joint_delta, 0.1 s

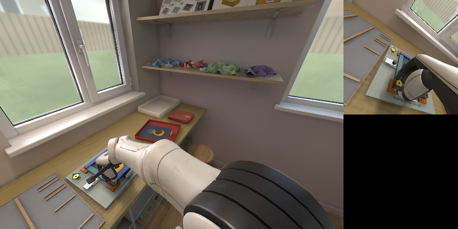R joints 2 -16 136 9 28 -30, 503 32 869, 0 0 -100, 99 15 0, 16, tips 21 48 176, 34 85 178, 8 86 178, -14 61 79, -31 60 72. Torso joints 359. Base. Camera 7 95 1452, 64 -59 -49, -68 -73 0

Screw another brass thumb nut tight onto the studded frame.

R490496503459492562485t501509498i498496498m501495498r500500500l501499501 B500500500
